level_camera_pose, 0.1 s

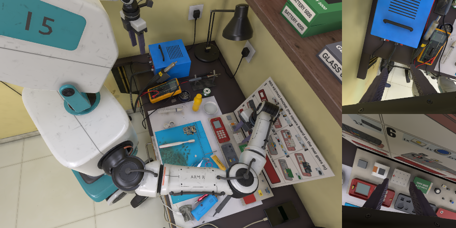R 363 840 306, -3 100 -1, 46 0 -89, 56. L -151 647 694, 0 100 0, 66 0 -76, 60. Base. Camera 898, 1 89 45, 100 -2 0
R591710326497600499546500411056 L462662423500600500566500424060 B500500500

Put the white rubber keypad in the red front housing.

R593712327497600499530500404056
